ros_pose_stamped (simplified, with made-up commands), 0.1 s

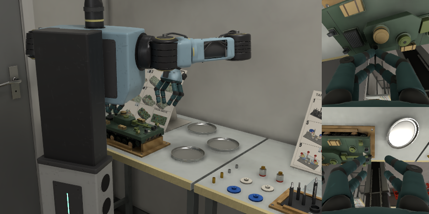R 355 -139 979, -30 10 -95, -32 -95 0, 36, tips 18 -26 131, 19 26 131, -19 27 131, -19 -27 131. L 344 103 916, -25 18 -95, -58 -82 0, 0, tips 18 6 129, 19 -6 129, -19 -7 131, -19 4 131. Base. Camera -1106 -678 1449, 89 34 -30, 36 -93 0
right_pose: {position: {x: 0.3551, y: -0.1390, z: 0.9788}, orientation: {x: -0.974, y: 0.160, z: 0.159, w: 0.026}}
right_gripper: {position: 0.0365}
right_thumb: {thumb_x: 0.0185, thumb_y: -0.0264, thumb_z: 0.1313}
right_index: {index_x: 0.0186, index_y: 0.0263, index_z: 0.1309}
right_middle: {middle_x: -0.0186, middle_y: 0.0266, middle_z: 0.1309}
right_ring: {ring_x: -0.0186, ring_y: -0.0270, ring_z: 0.1313}
left_pose: {position: {x: 0.3439, y: 0.1032, z: 0.9161}, orientation: {x: -0.942, y: 0.299, z: 0.147, w: 0.047}}
left_gripper: {position: 0.0000}
left_thumb: {thumb_x: 0.0181, thumb_y: 0.0056, thumb_z: 0.1295}
left_index: {index_x: 0.0186, index_y: -0.0061, index_z: 0.1294}
left_middle: {middle_x: -0.0186, middle_y: -0.0070, middle_z: 0.1306}
left_ring: {ring_x: -0.0186, ring_y: 0.0042, ring_z: 0.1309}
base: {forward: 0.0000, left: 0.0000, turn_left: 0.000}

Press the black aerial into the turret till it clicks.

right_pose: {position: {x: 0.3546, y: -0.1390, z: 0.9793}, orientation: {x: -0.974, y: 0.160, z: 0.159, w: 0.025}}
right_gripper: {position: 0.0361}
right_thumb: {thumb_x: 0.0185, thumb_y: -0.0263, thumb_z: 0.1313}
right_index: {index_x: 0.0186, index_y: 0.0260, index_z: 0.1309}
right_middle: {middle_x: -0.0186, middle_y: 0.0269, middle_z: 0.1309}
right_ring: {ring_x: -0.0186, ring_y: -0.0265, ring_z: 0.1305}
left_pose: {position: {x: 0.3437, y: 0.1032, z: 0.9189}, orientation: {x: -0.941, y: 0.299, z: 0.149, w: 0.048}}
left_gripper: {position: 0.0002}
left_thumb: {thumb_x: 0.0184, thumb_y: -0.0004, thumb_z: 0.1268}
left_index: {index_x: 0.0186, index_y: 0.0041, index_z: 0.1246}
left_middle: {middle_x: -0.0186, middle_y: 0.0043, middle_z: 0.1251}
left_ring: {ring_x: -0.0186, ring_y: -0.0086, ring_z: 0.1244}
